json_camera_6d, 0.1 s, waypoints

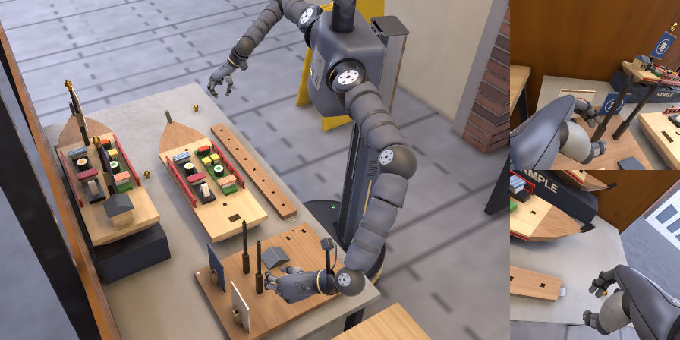R -138 -315 1979, 1 74 67, -99 11 -10, 30, tips 15 24 124, 24 69 125, 6 70 125, -10 40 66, -21 39 60. L 60 280 1302, -38 -5 92, 88 -33 35, 28, tips 15 -26 124, 24 -68 125, 7 -68 126, -10 -41 66, -21 -39 59. Base. Camera 1205, -1 -74 -67
{"right": {"position": [-0.138, -0.315, 1.979], "rotation": [0.150, 0.660, -0.736, -0.989, 0.109, -0.103], "gripper": 0.030, "thumb": [0.015, 0.024, 0.124], "index": [0.024, 0.069, 0.125], "middle": [0.006, 0.070, 0.125], "ring": [-0.010, 0.040, 0.066], "little": [-0.021, 0.039, 0.060]}, "left": {"position": [0.060, 0.280, 1.302], "rotation": [-0.285, -0.944, -0.165, 0.880, -0.326, 0.346], "gripper": 0.028, "thumb": [0.015, -0.026, 0.124], "index": [0.024, -0.068, 0.125], "middle": [0.007, -0.068, 0.126], "ring": [-0.010, -0.041, 0.066], "little": [-0.021, -0.039, 0.059]}, "base": [0.000, 0.000, 0.000]}

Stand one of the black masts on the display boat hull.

{"right": {"position": [-0.139, -0.314, 1.980], "rotation": [0.150, 0.660, -0.736, -0.989, 0.109, -0.103], "gripper": 0.030, "thumb": [0.015, 0.024, 0.124], "index": [0.024, 0.070, 0.125], "middle": [0.006, 0.070, 0.125], "ring": [-0.011, 0.040, 0.066], "little": [-0.021, 0.039, 0.060]}, "left": {"position": [0.054, 0.298, 1.291], "rotation": [-0.294, -0.945, -0.142, 0.879, -0.326, 0.349], "gripper": 0.028, "thumb": [0.015, -0.025, 0.124], "index": [0.024, -0.069, 0.125], "middle": [0.007, -0.069, 0.126], "ring": [-0.010, -0.041, 0.065], "little": [-0.021, -0.039, 0.058]}, "base": [0.000, 0.000, 0.000]}
